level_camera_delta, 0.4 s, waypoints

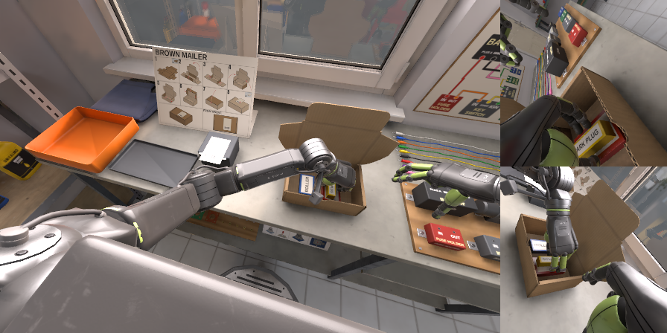R 420 435 224, -8 99 11, -51 -14 85, 96, tips 15 -12 123, 23 103 125, 6 106 125, -10 40 66, -21 39 59. L 272 553 319, 8 95 31, -98 1 21, 38, tips 15 -20 125, 24 -73 126, 7 -73 125, -10 -41 61, -22 -40 55. Base. Head 16 54. Camera 594, 0 81 58, 100 0 0

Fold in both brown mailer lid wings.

R500500500500500500500t500500500i500502499m500500500r500500500l499500500 L500496500500500500499t500500500i499500500m500500500r500500503l501501504 B500500500
